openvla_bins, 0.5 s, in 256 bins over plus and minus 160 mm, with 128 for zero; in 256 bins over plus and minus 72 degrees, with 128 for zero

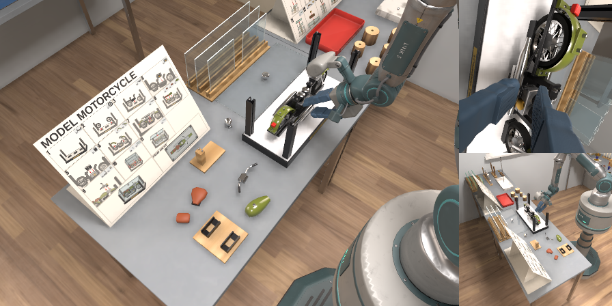R 232 -144 1078, -51 5 86, -58 -76 -30, 22. Base. Camera 1706, -2 -55 -83

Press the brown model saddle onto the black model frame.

89 98 48 121 120 118 177 128 128 128
